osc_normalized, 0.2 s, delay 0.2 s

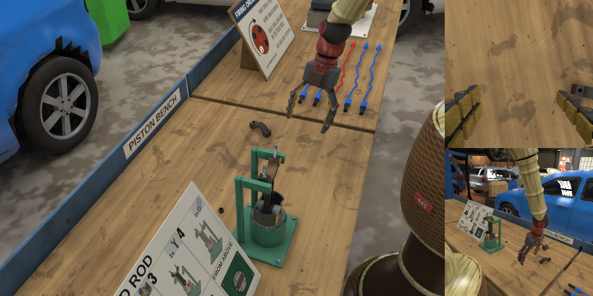R 351 -353 108, 26 11 -96, 64 -77 8, 104. Base. Camera 845 473 814, -20 -73 -65, -95 30 -5

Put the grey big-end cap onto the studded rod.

[0.088, -0.311, -0.051, 0.152, -0.183, -0.135, -0.57, 0.000, 0.000, 0.000]
